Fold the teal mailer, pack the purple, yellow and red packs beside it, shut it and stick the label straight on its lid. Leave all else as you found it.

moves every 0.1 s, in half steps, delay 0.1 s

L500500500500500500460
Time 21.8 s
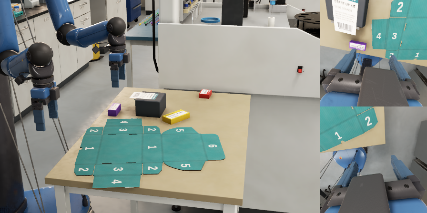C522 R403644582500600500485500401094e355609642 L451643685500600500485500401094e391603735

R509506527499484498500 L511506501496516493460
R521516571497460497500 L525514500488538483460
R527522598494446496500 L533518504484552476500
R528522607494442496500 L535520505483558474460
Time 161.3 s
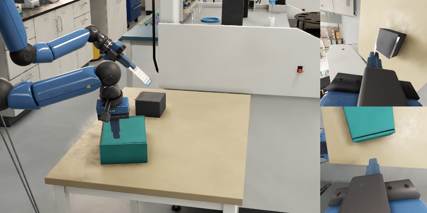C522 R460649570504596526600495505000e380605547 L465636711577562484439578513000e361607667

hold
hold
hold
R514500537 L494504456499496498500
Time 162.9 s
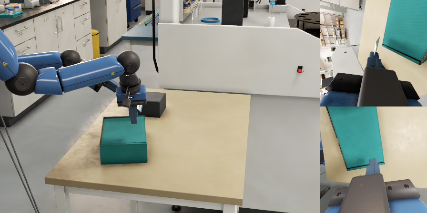C522 R472649599503596527600495507000e395598558 L459642644583555501445583501000e331608653

L490510398497492497500
L490508398497490497500
L490508404499490496500
L494502441
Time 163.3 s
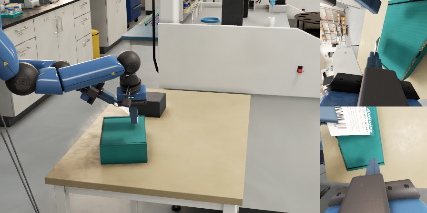C522 R472649599503596526600495507000e395598558 L457644622585553506447585497000e337609656

L498500480
L500500500
hold
hold
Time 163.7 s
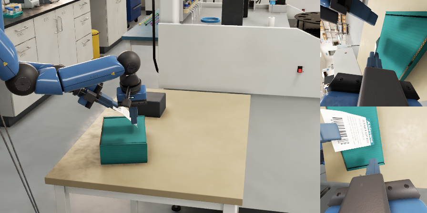C522 R472649599503596526600495507000e395598558 L456644619585553506447585496000e338609656

hold
R501506508 L496524499
R500514519 L489546499
R499516523 L487552500
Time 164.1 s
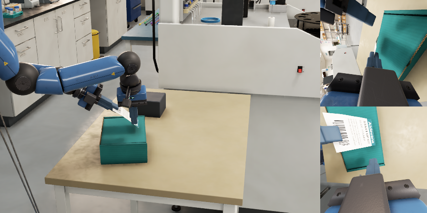C522 R472651601503596527600495507000e395597559 L455649619585553506447585496000e337609656

R500514525 L487546500
R500514525 L487542500
R500514521 L487538500
R499510511 L487536498
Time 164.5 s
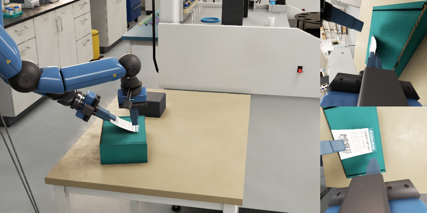C522 R472654606503596526600495507000e396596561 L453659619585553506447585496000e337609656

L487534498
L491520499
hold
hold
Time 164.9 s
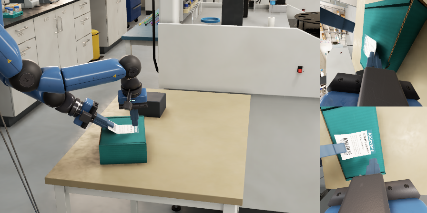C522 R472655607503596526600495507000e396596562 L451663619585553506447585496000e337609657

hold
hold
hold
R500498500
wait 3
R494516540
R489534575
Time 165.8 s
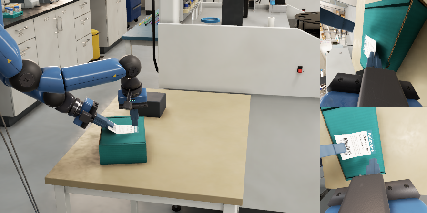C522 R472655608503596527600495507000e397595563 L451663619585553506447585496000e337609657

R488538567
R492536540
R497534518 L500500500
R499530504
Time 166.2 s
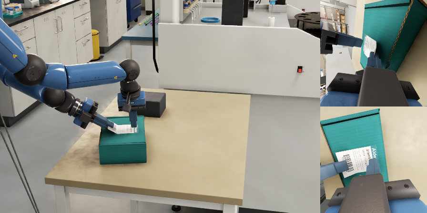C522 R470664620503596526600495507000e399593568 L451663619585553506447585496000e337609657

R499518498
hold
hold
L500498500500500500510
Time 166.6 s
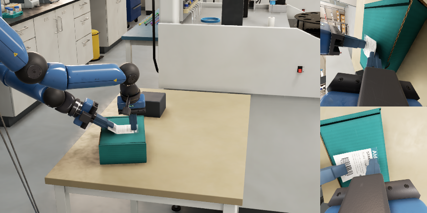C522 R470665621503596527600495507000e399592569 L451664619585553506447585496000e337609656

L500496500
L500494500500500500511
hold
R497510499 L496498499
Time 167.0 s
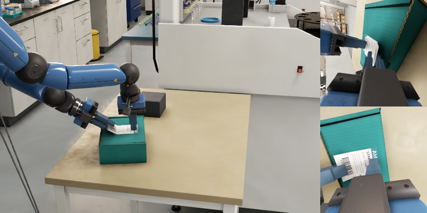C522 R470665621503596527600495507000e399592569 L451663619585553506447585496011e337609657

R487496498 L479494499
R470482497 L458486501
R459482496 L442476517
R455498496 L438464535
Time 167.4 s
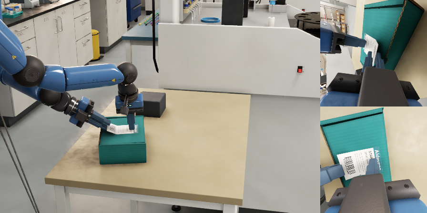C522 R466663620503596526600495507000e393597566 L444661620584553506447585496011e330608662

R468518498 L438458549
R487526500 L444456560
R500520500 L449458563
L453462557500498500540
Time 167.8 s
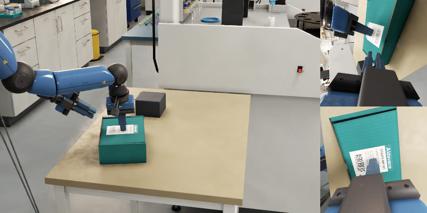C522 R460665620504596527600494507000e390598565 L431651631584553506447585496011e314602671

L474476536500500500540
L495492512500500500540
L504500501502500499540
L506502500500500500540
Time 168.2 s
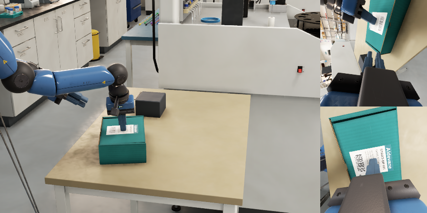C522 R460665620503596526600495507000e390598565 L425647637585553506447585496022e308599673

L504502501500500500527
R500514500
hold
hold
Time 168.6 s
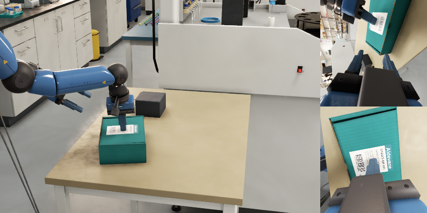C522 R461665620503596526600495507000e390598565 L425647637585553507447585496057e308599673

hold
R497512499
R487496498
R470480497
R460482498
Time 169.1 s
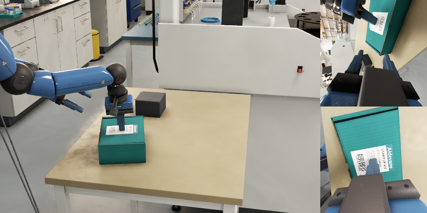C522 R458664619503596526600495507000e387600564 L426647637584553506447585496057e308599673

R456500495
R470520497
R487528500
R500520500
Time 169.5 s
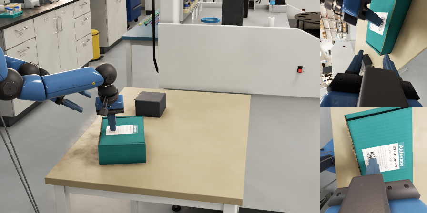C522 R451666619503596527600494507000e381603562 L425647637585553507447585496057e308599673

hold
hold
hold
hold
R500510500
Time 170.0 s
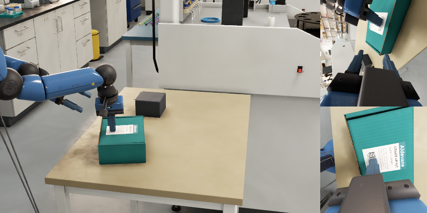C522 R451666619503596526600495507000e382603562 L425647637585553507447585496057e308599673

R500488500
R501464496500500500540
R500448481500500500540
R493448460500500500540
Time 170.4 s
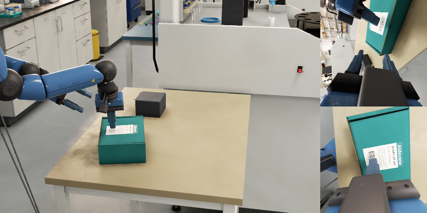C522 R451659617503596526600495507000e380603561 L426647637585553506447585496057e308599673

R491456440500500500540
R490466423500500500540
R490472417500498500540
R489474415500498500529
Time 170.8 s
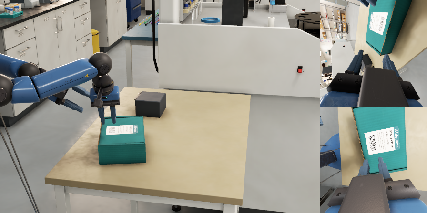C522 R449651601503596527600494508042e375606554 L426647637585553506447585496057e308599673

R490474417
R490474423
R493484452
hold
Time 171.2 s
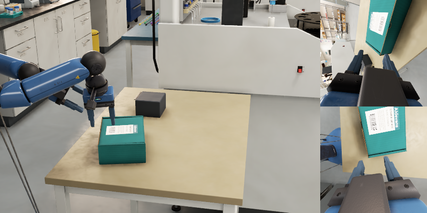C522 R447646586503596527600494508056e370608549 L426647637585553506447585496057e308599673

hold
R503500501
hold
hold
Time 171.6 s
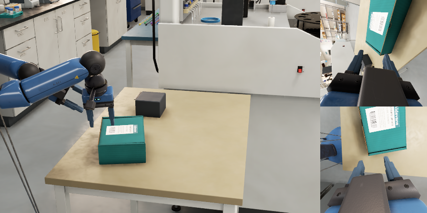C522 R447646586503596526600494508056e370607549 L426647637585553506447585496057e308599673

hold
hold
hold
hold
hold
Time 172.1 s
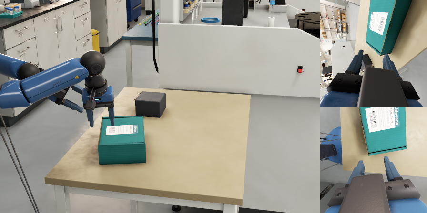C522 R447646586503596526600494508056e370607549 L426647637585553507447585496057e308599673

hold
hold
hold
hold
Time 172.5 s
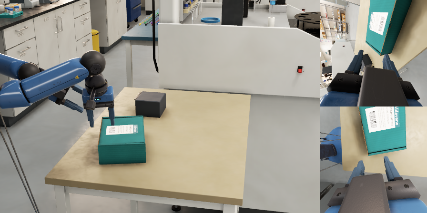C522 R447646586503596526600494508056e370607549 L426647637585553507447585496057e308599673

hold
hold
hold
hold
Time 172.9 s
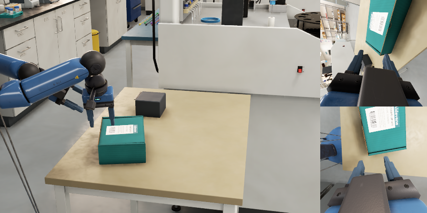C522 R447646586503596526600494508056e370607549 L426647637585553507447585496057e308599673

done
